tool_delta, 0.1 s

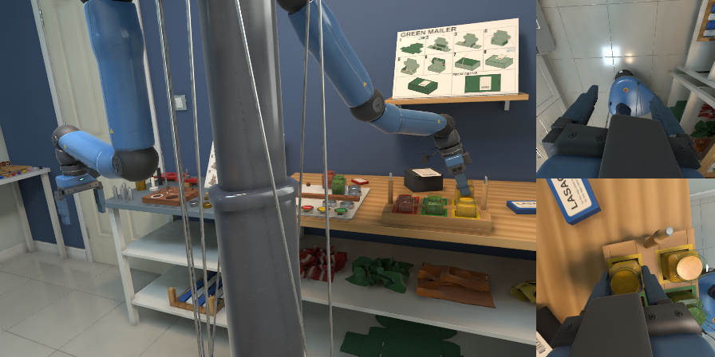R 621 393 1168, 31 94 -14, -42 0 -91, 55. L -562 339 1014, 0 100 0, 61 0 79, 94. Base. Camera 1284, -2 26 97, 100 7 0

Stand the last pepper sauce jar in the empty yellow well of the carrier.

R495500512500500500495 L500499500 B500500500
